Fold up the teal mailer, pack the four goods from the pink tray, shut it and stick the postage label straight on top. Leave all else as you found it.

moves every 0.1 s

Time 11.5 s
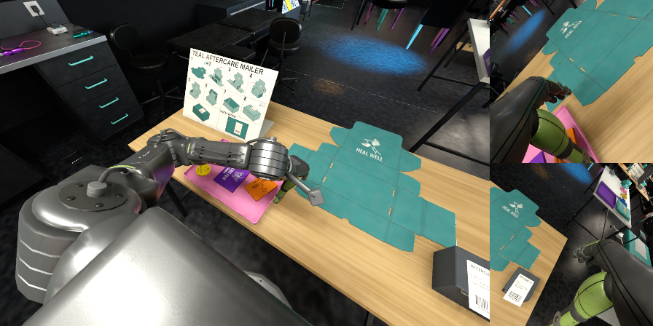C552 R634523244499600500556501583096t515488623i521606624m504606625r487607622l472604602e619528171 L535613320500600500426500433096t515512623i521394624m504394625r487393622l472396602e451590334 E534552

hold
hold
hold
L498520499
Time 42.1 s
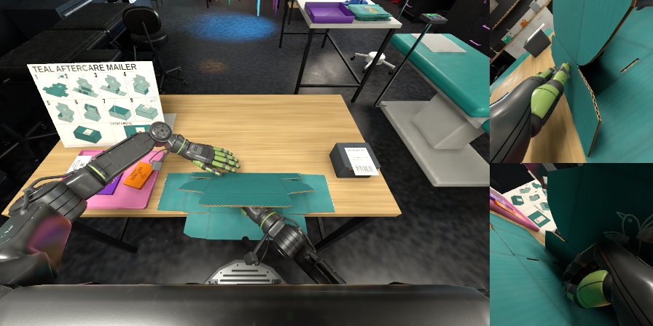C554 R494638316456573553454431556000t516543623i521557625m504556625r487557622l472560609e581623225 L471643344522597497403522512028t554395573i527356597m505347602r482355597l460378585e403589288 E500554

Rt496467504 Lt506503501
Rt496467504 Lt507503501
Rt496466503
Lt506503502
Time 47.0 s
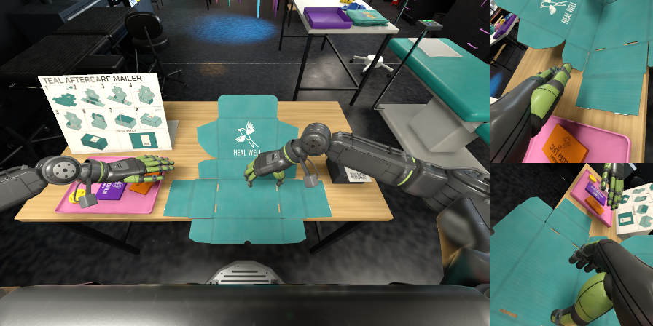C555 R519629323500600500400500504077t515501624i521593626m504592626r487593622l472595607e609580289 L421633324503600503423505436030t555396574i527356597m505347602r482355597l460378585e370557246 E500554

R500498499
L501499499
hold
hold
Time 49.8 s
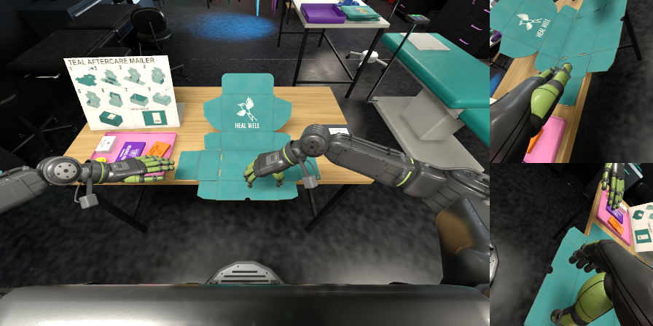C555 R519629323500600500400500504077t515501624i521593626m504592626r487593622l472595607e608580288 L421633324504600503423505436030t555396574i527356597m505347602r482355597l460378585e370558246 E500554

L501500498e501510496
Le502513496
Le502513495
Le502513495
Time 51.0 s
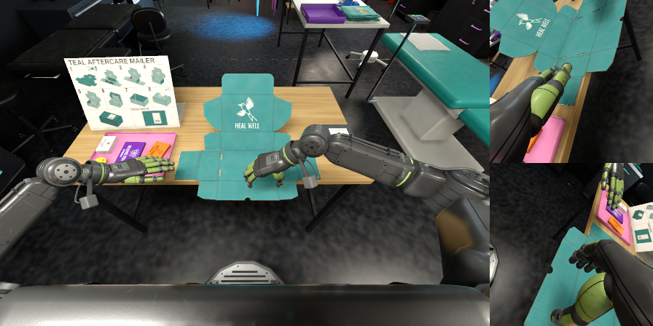C555 R519630323500600500400500504077t515501624i521593626m504592626r487593622l472595607e608581288 L421634324504600503423505436030t555396574i527356597m505347602r482355597l460378585e379586237 E500554

Le524537498
L501498500e525535501
Le516522502
hold
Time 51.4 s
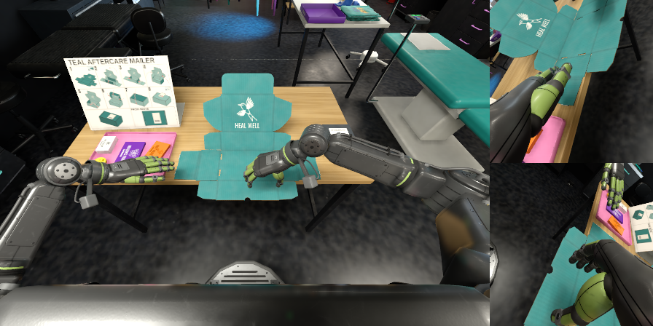C555 R519629323500600500400500504077t515501624i521593626m504592626r487593622l472595607e608580288 L421634324504600503423505436030t555396574i527356597m505347602r482355597l460378585e388600237 E500554

hold
L500499499
hold
R501501503 L501503496500499500500
R500507520 L504517483499496501500
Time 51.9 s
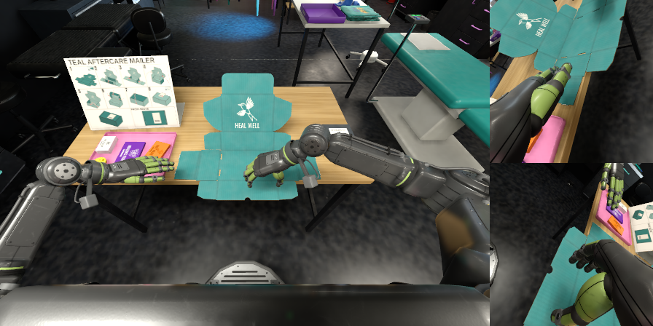C555 R519630324500600500400500504077t515501624i521593626m504592626r487593622l472595607e608581289 L421634323503600503423505436030t555396574i527356597m505347602r482355597l460378585e388600236 E500554

R498513538 L507531471498492502500
R498515545 L510537465498490502500
R498515545 L513536465498490502500
R498515546 L520534465499490501500e527513460
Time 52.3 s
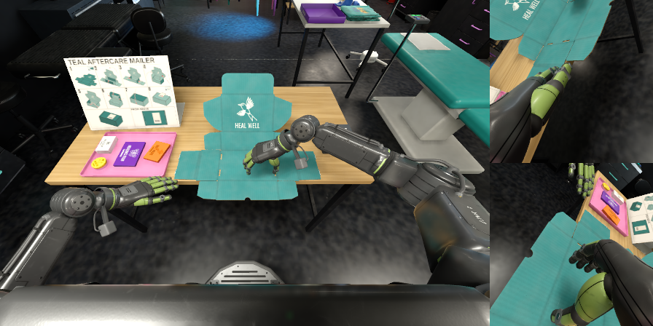C555 R518636342500600500400500504077t515501624i521593626m504592626r487593622l472595607e598583295 L425649310500600500432501426030t555396574i527356597m505347602r482355597l460378585e394603220 E500554

R498516546 L527531467499489500500e534515461
R499517544 L531528469500488500500
R499518540 L535526471500488501500
R499518527 L541523474500489501500
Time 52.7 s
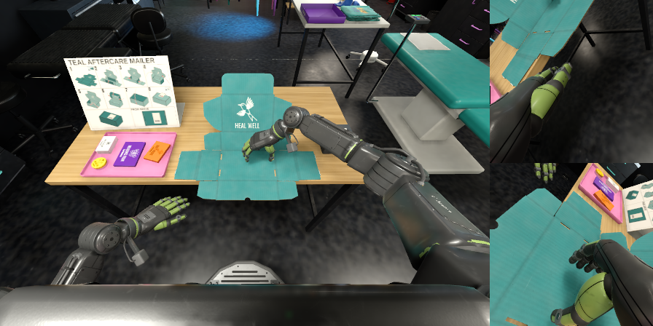C555 R517644361500600500400500504077t515501624i521593626m504592626r487593622l472595607e582584303 L437662296500600500446500416030t555396574i527356597m505347602r482355597l460378585e410609204 E500554

R500518513 L545518480500490500500
R501518504 L548512486500491500500
R501517500500500500500 L551507492500492500500e547509490
R501510500 L553504495500492500500e534507497
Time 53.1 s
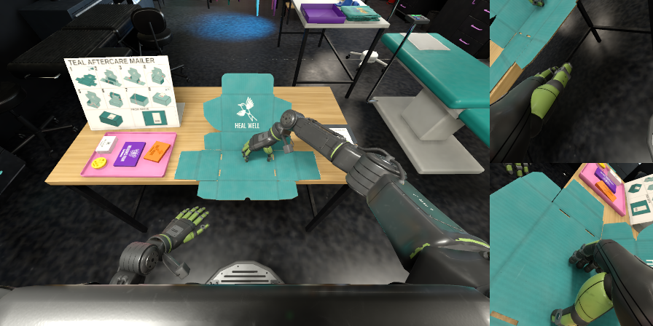C554 R516652365499600500400499504076t515501624i521593626m504592625r487593622l472595607e575587304 L458669290500600500459500409030t555396574i527356597m505347602r482355597l460378585e432614196 E500554

R501505499 L553503497500492500500e527506501
L552503498500493500500e526506503
R502505499 L552503501500494500500e525507508
L550500510500494500500e521512519
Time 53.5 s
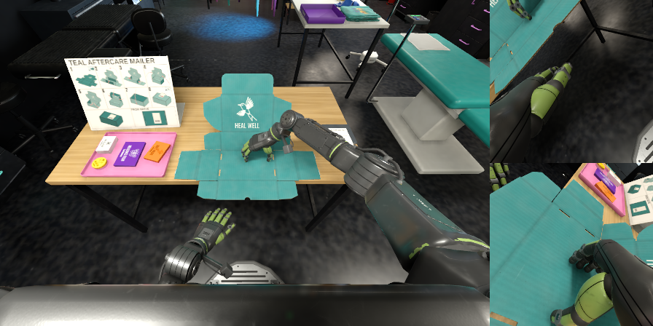C554 R516652366499600500400499504077t515500624i521593626m504591625r487593622l472595607e574587305 L478670289500600499468500405030t555396574i527356597m505347602r482355597l460378585e444617198 E500554

L545497520500496500500e515517532
Rt500501501 L538494531e507520547
Rm499502501 L530493535e501519552
L516495523500500500500e499510534
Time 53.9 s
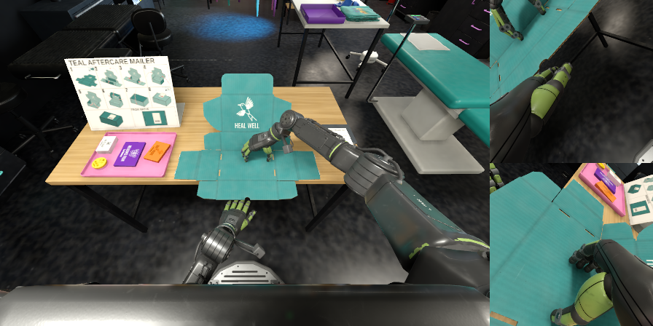C554 R516652366499600500400499504076t515501625i521593626m504592625r487593622l472595607e574586305 L498669301500600499473499404030t555396574i527356597m505347602r482355597l460378585e448624216 E500554

Rt499501500 Lm499500500e499503511
Rt499503500i500499500m500500501
Rt500509500i499495500m500498500
Rt500515500i499492500m500496500 L499494499e496500501
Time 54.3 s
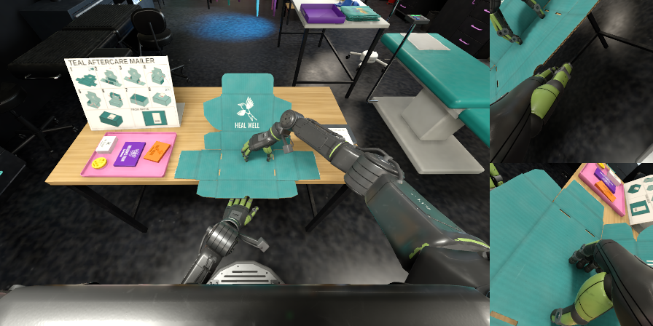C554 R516652366499600500400499504075t515502625i521591626m504592625r487593622l472595607e574586305 L499669303500600499473499404029t555396574i527356597m504348603r482355598l460378585e448625219 E500554

Rt500514500 L499479495r501500500e486501507
Rt500510500i500497500m500497500 L500464493e477503517
Rt500505500i501500500m500500501 L500457499m500498498e477504532
Rt500502500i501501500m500501500 L499457511e481504546
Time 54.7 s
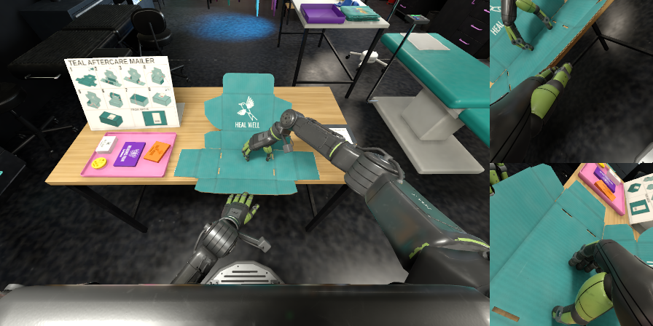C554 R516651366500600500400500504068t515506625i520587625m504589625r487593622l472595607e574586305 L499657301500600499473499404030t555396574i527356597m504347602r483358601l460378585e440626226 E500554

Rt500501500i501502500m500502500 L499463524e484501559
Rt499500500i501503500 L500471533m500499499r499497496e487497562
Rt500499500 L500483540r499497496e489493559
L500494542r499496495e493491548
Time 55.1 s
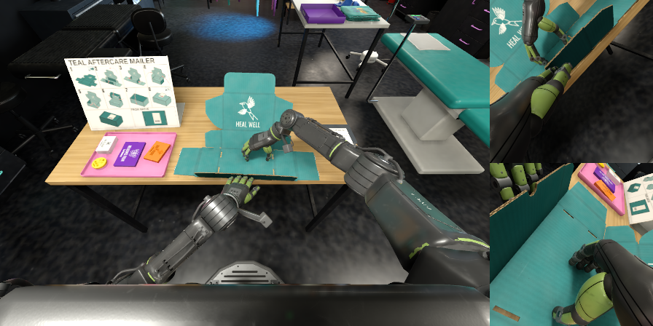C554 R516651366500600500400499504070t514505624i521590625m504591625r487593622l472595607e574586304 L499645314500600499474499404027t555396574i527356597m504351607r482357599l460378585e435625250 E500554

Rt501498500i500502500m500501500 L500503537e497493531
L500508528m500494494r500499499
L500506516m500494493r500501501
Lr500501502
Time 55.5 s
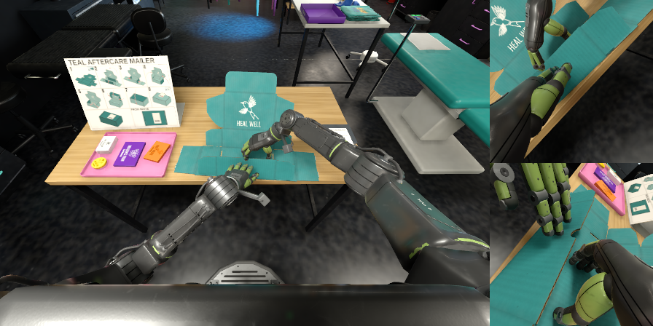C554 R516651366500600500400499504071t513505624i521591625m503590625r487593622l472595607e574586304 L499647325500600500474500404029t555396574i527356597m505348605r482354596l460378585e434623259 E500554

Rt502498500 Lm499500499
Lm499495493
hold
Lm499494492
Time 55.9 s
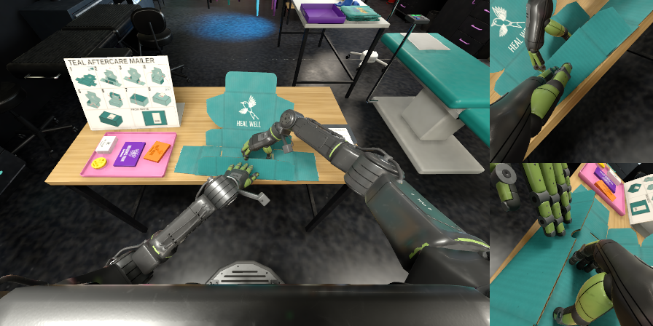C554 R516651366500600500400500504071t513505624i521591625m503591625r487593622l472595607e574586304 L499647325500600500473500404030t555396574i527356597m505347603r482355597l460378585e434623259 E500554

Lm498495492
Lm498495492
Lm498499497
Lm498499497
L500498496m498496493
L499493478m498496491
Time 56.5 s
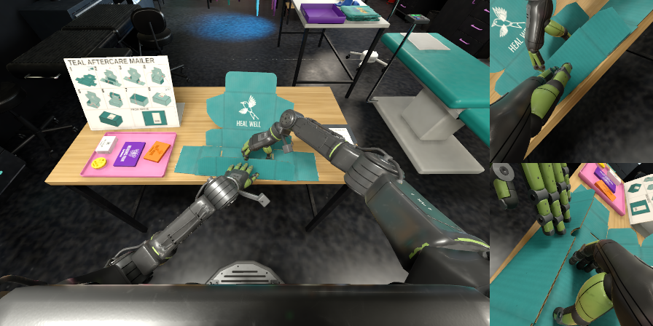C555 R516651366499600500400499504071t513505624i521591625m503591625r487593622l472595607e574586304 L499647324500600500473500404030t555396574i527356597m504346601r482355597l460378585e434623259 E500554

L499490460
L499499453m499498493
L494510455499501500500m500498496
L479512463499504500500m501501503
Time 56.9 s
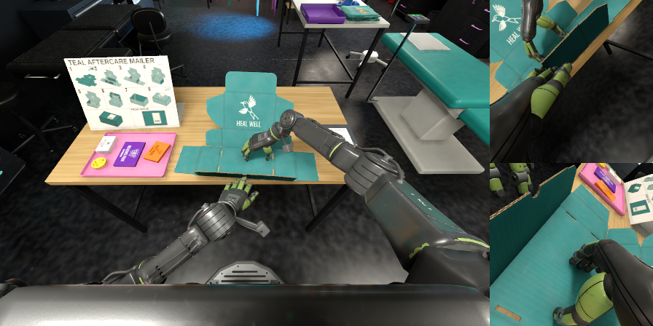C554 R516651366499600500400499504071t513505624i521591625m503591625r487593622l472595607e574586304 L497648305501600500472500404032t555396574i527356597m503342593r482355597l460378585e430625246 E500554

R501504493 L464508473500506501500m501503507e451486476
R498498479 L456505479500507500500m501504507e442477481
R493493464 L453504482499508500500
R484492460500501500500t501498500i500501500m501501501e527502489 L453503483499508500500m501501502
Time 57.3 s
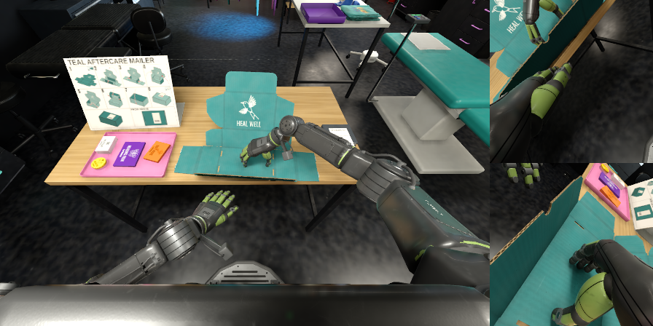C555 R514650356500600500400500504074t515503624i521592625m503592625r487593622l472595607e582588301 L478650296500600500462500408030t555396574i527356597m504346601r482355597l460378585e407616236 E500554

R477494463500502500500t500498500 L452503486500508500500
R477498468500503500500 L450502493500509500500
R483500472 L450501501500509500500
R492501475 L451500507500509500500
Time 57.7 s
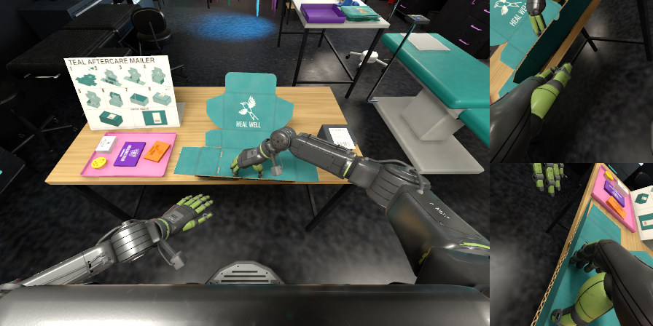C555 R506649343500600500400500507076t515501624i520592625m504592626r487593622l472595607e587589298 L457651295500600500449500414030t555396574i527356597m505346601r482355597l460378585e383593233 E500554

R499500476i501500500 L452499510500509500500
R502500476 L452498512500510500500
R503500481 L454498512500510500500
R508498502500499500500 L457498512500508500500
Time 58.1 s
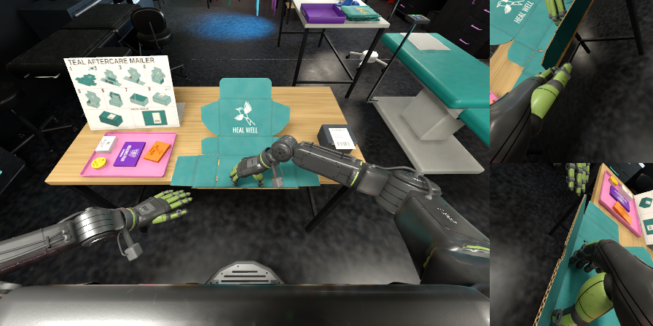C555 R506650335500600500400500507076t515501624i521592625m504592626r487593622l472595607e592590295 L436650300500600500437500422030t555396574i527356597m505346601r482355597l460378585e371567238 E500554

R514497524500498500500 L462498511500507500500
R517496537500498500500 L472497509500505500500
R519498540500497500500 L487498504
R516503533
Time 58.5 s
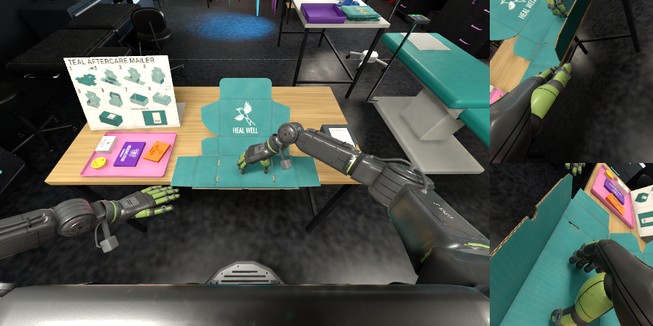C555 R513649351500600500400500504076t515501624i521592625m504592626r487593622l472595607e588588298 L426650303500600500433500426030t555396574i527356597m505346601r482355597l460378585e370557240 E500554

R509511518
R503512506500500500500
R502507501
hold
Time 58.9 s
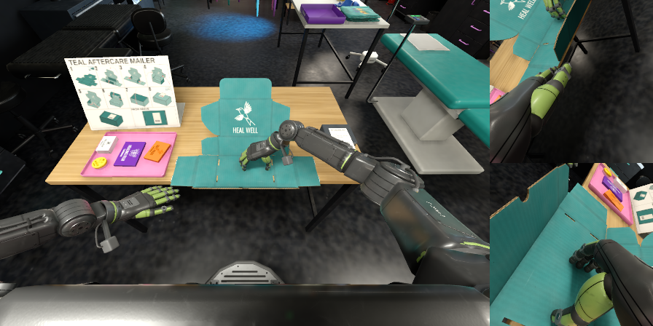C554 R514651355499600500400499503076t515501624i521592625m505591625r487593622l472595607e584589300 L426650304500600500433500426030t555396574i527356597m505346601r482355597l460378585e370557241 E500554

Rm498502501
L501499501
hold
Rt499501500m498503501
Rm498503501
Rm498503501
L501499501
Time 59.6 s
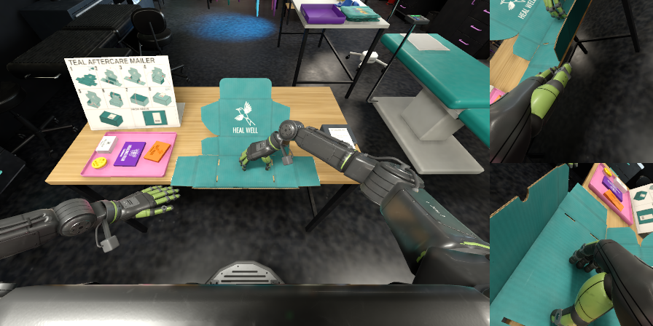C554 R514651354499600500400499503076t516501624i521592625m504592625r487593622l472595607e584589300 L426650304500600500433500426030t555396574i527356597m505346601r482355597l460378585e370557241 E500554

hold
Rm498503502
hold
hold
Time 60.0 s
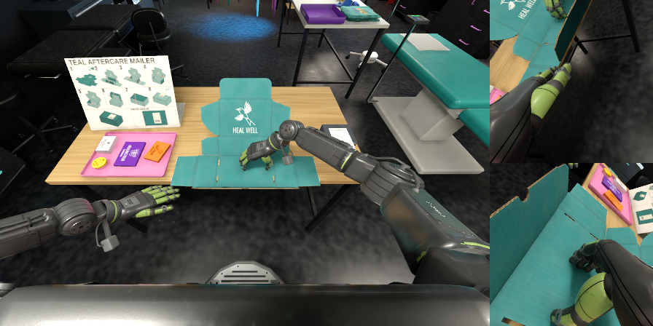C554 R514651355499600500400499503076t515501624i521592625m504592625r487593622l472595607e584589300 L426650304500600500433500426030t555396574i527356597m505346601r482355597l460378585e370558241 E500554

Lt504502501i500501501m500501501
Rt498501501 Lt524521509i498502502m500503503
Lt529553525i497506505m499508505r502502501l502499499
Lt508584537i496508507m499518506r504508505l505499499
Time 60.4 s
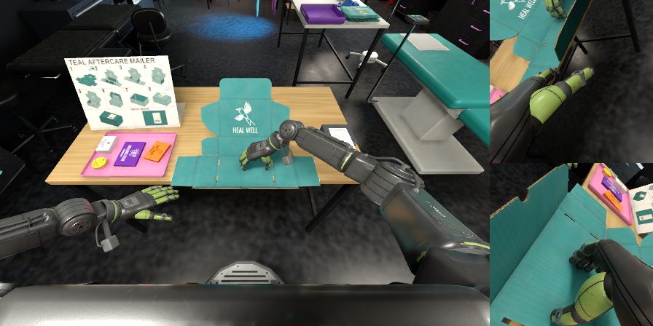C554 R514651355499600500400499503076t515501625i521592625m504592625r487593622l472595607e584589300 L426650304500600500433500426060t582432593i524361601m504353607r483357599l462377585e370558241 E500554

Lt465599531i496510507m499517503r504509505l507498498
Rm498504501 Lt434583511m500509500r503510504l507498499
Rt498501499 Lt445551495i499504502m500503499
Lt472522491m500503499
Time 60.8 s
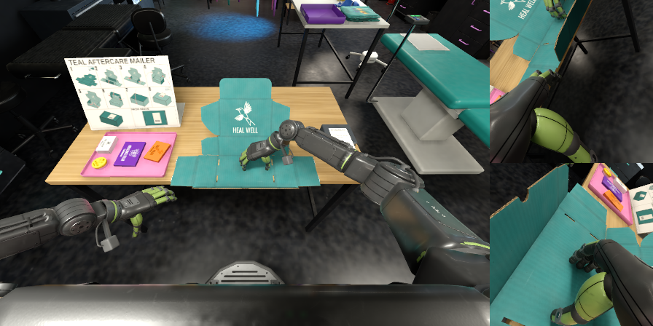C554 R514651355499600500400499503076t515502625i521592625m504592625r487593622l472595607e584589300 L426650304500600500433500426096t520529614i521370607m504368608r487368604l468375584e370558241 E500554

Lt492511491m500503500
L501499500t497506494m500501500
L501498512500502501500t498496504i500513510m500512510r500513510l503509510
Rm498504501 L503495533500504501500t499488509
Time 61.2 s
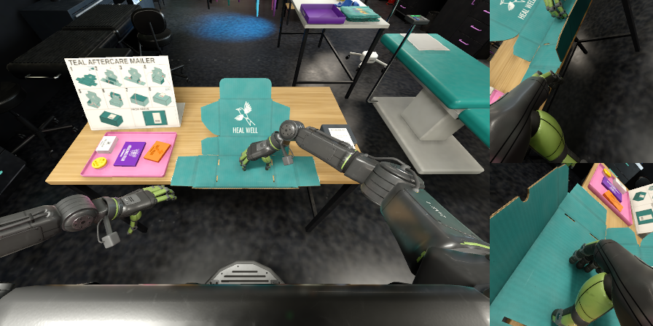C554 R514651355498600500400498503076t514502624i521592625m504592625r487593622l472595607e584589300 L426649306500600500432500427096t516534609i521373610m504372611r487372607l470377586e370559242 E500554

L505492548500506500500i500514510m500512509r500513510l502508509
L505491552500506500500t500492505i500513508m500512508r500512508l500510508
Rt500500501 L505491552500506500500t500495502i500512507m500512507r500512507l500511509e515534529
L505490552501506500500t500497502i500512506m500512505r500513504l500511508
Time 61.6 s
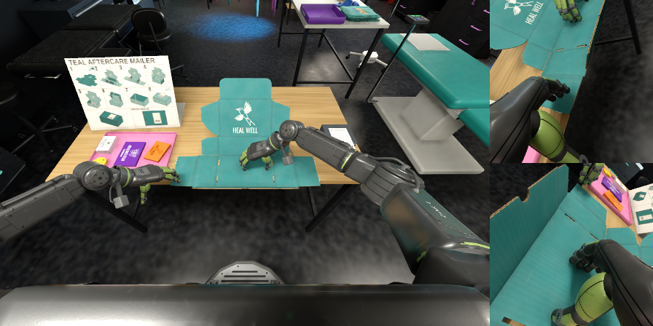C554 R514651354499600500400499503076t515502625i521592625m504592625r487593622l472595607e584589300 L428646330500600499425500434096t515521618i521393623m504391624r487392621l472394601e375576251 E500554

L505490552501506500500t500496502i500512503m500512502r500512502l500511506
Rt500500499 L505491551501506500500t500495503i500511501m500511501r500513500
L506492552501506501500t500492504i500508499m500510500r500505500l500505502
Rm499504500 L508494551500506501500t500488504i500501498m500505500r500505500l500501501
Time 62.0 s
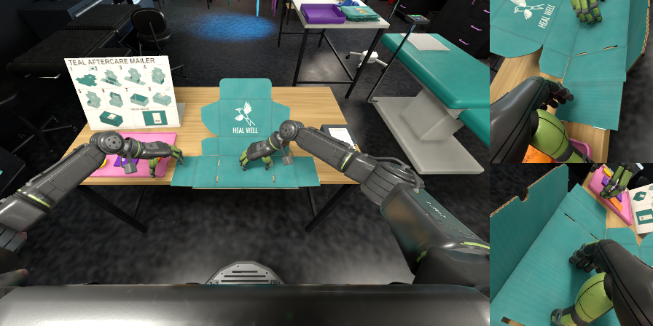C554 R514652354499600500400499503076t515501624i521592625m504593625r487593622l472595607e584589300 L430643352500600500419500441093t515514622i521408626m504405625r487404621l473407608e385586268 E500554

L509498551500505501500t500487503i500501499m500503500
L510501551501504501500t500490501
L511503543501503501500t500494500
Rm499503501 L507502523
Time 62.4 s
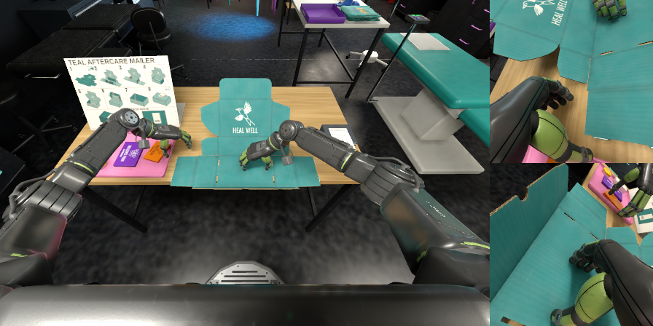C555 R514652354499600500400499503077t515501624i521592625m504593625r487593622l472595607e584589299 L434644370500600499416500446079t515501624i521408625m504407625r487407622l472406607e401588287 E500554

Rt499500501 Lt500495501i500503501m500502500
Rm498503502 Lt500498500i500500501m500501500
Li500499500
Rt499500500
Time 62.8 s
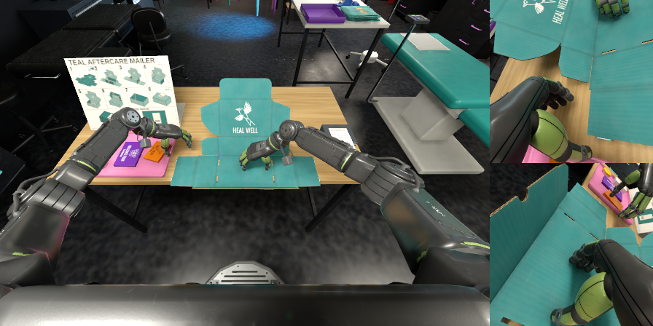C554 R514651354499600500400499503076t515501625i521592625m504593625r487593622l472595607e584589300 L434644372500600500416500446075t516498624i521408626m504408625r487407622l472406607e403588289 E500554

Rm499503501
R501500500500500500500m499503501
hold
R500500499
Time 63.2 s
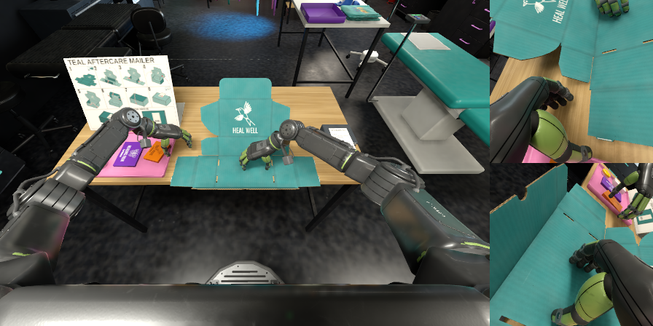C555 R514651354498600500400498503077t515502625i521592625m503594626r487593622l472595607e584589299 L434644372500600500416500445076t516499624i521408625m504408625r487407622l472406607e402588288 E500554

Rm500501500
Rm500501500
R501502498m500499500 L504500508500501500500
R500504498t501500500 L510504525
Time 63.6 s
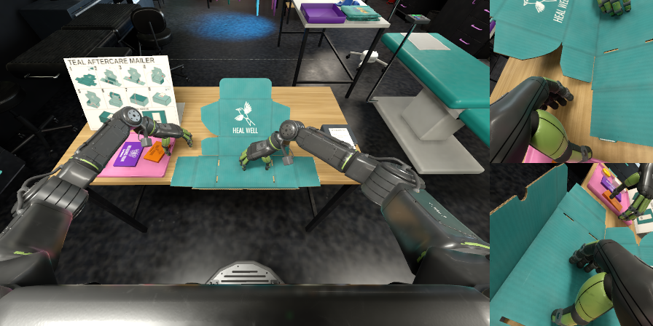C555 R514651354498600501400498503077t514501625i521592625m503594626r487593622l472595607e585589299 L435645375500600500416500446076t516499624i521408625m504408625r487407622l472406607e404588289 E500554

R501506498m501499500 L522507530500502500500
L536509519
Rm501500500 L536508507
L519504501
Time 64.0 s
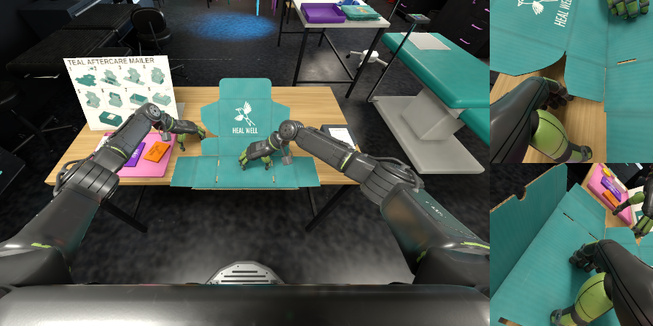C555 R513651354499600501400499503078t515501624i521592625m504594625r487593622l472595607e584589299 L447649382500600499415500447076t516499624i521408625m504408625r487407622l472406607e418586299 E500554

Rm500499500 L505500499
hold
Rt500502500
R502505498m501498501
hold
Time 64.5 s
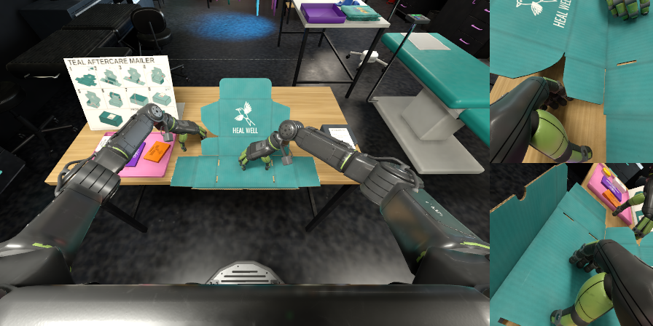C555 R514652354499600501400499503078t515500624i521592625m504593625r487593622l472595607e584589299 L448649382500600500415500447076t516499624i521408625m504408625r487407622l472406607e418587299 E500554

Rt500503500 L500499494501499500500
L500499483500498500500
L500500474500498500500
Rm500497501 L501501470500498500500
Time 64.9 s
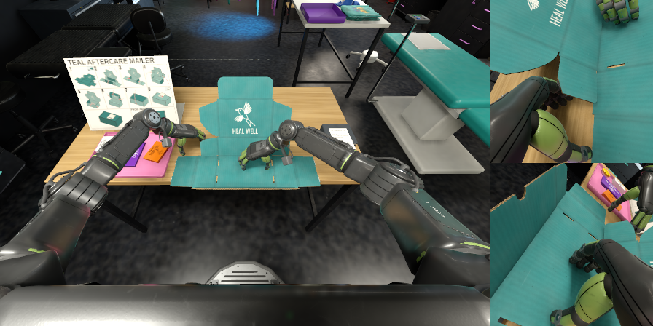C555 R514652354498600501400498503078t516500624i521592625m504593625r487593622l472595607e584589299 L447649375500600500417500445076t516499624i520407625m504408625r487407622l472406607e411590293 E500554

R502505497t499504501 L503501469499498500500i501501500
L505496471499498500500i501501500e478502480
L508493474500498500500i501501500
Rt499505501 L511490476
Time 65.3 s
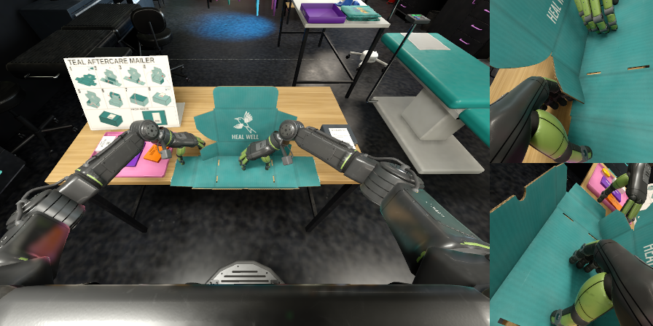C555 R514651355498600501400498503078t515500624i521592625m504593626r487593622l472595607e584589299 L450647363500600500418500442076t516499624i521408625m504408625r487407622l472406607e402592284 E500554

L515488479500499500500
L519489482500498500500
Rt499505500 L523491485500496499500
Rm501497500 L526494488500494499500
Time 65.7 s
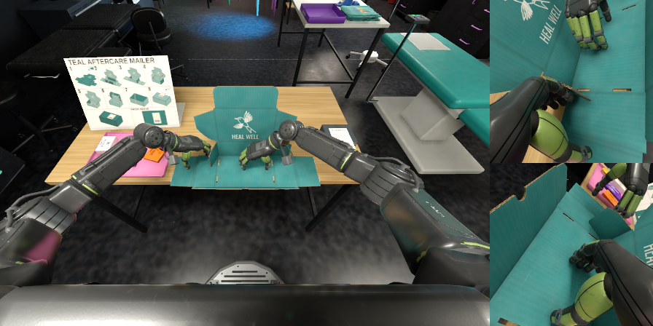C555 R514651355498600501400498503078t515500625i521592625m504593626r487593622l472595607e584589299 L458643356500600500421500438075t516499624i521409625m504408625r487407622l472406607e398592280 E500554

Rt499506500 L527496492500491500500
L528498494499488500500i501499500
L528500496499485500500
L527502499500483500500
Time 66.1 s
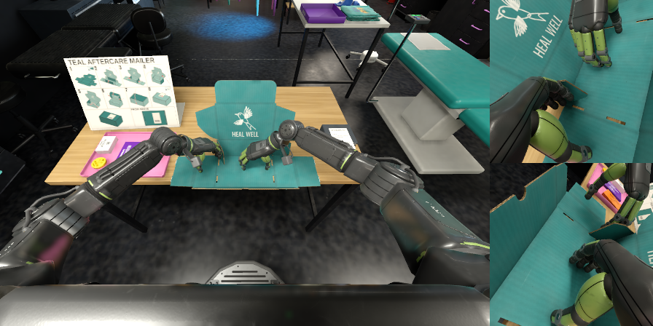C555 R514651355499600501400499503078t515501624i521592625m504593625r487593622l472595607e584589299 L469643354500600500435500424076t516499624i522408625m504408625r487407622l472406607e402596280 E500554

Rm500496500 L524503502500482500500
Rt499506500 L521504505500481500500i499500500
L519505506500481500500
L517505508500481501500
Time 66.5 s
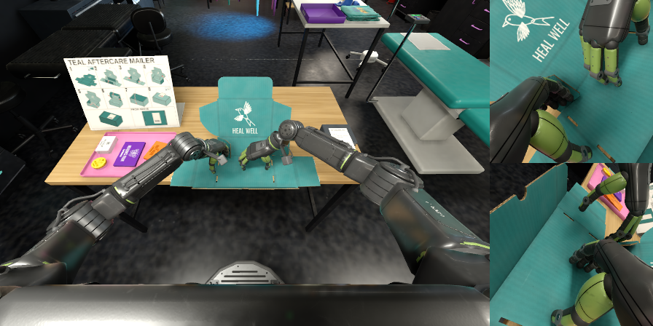C555 R514651355499600501400499503077t515501624i521592625m504593625r487593622l472595607e584589300 L478645357500600500459500409075t516499624i521409625m504408625r487407622l472406607e412602282 E500554

Rt500506501 L513504507500484501500i500499500
hold
Rt500507501 L501500500i500498500
hold
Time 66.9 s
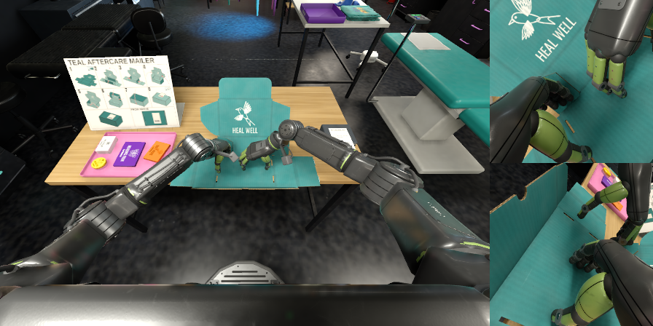C555 R514651355499600501400499503076t515501624i521592625m504592625r487593622l472595607e584589300 L480646358500600500469500405076t516499624i521408625m504408625r487407622l472406607e418605283 E500554

hold
hold
Rm501497501 L493497498500507500500
L486494497500515500500
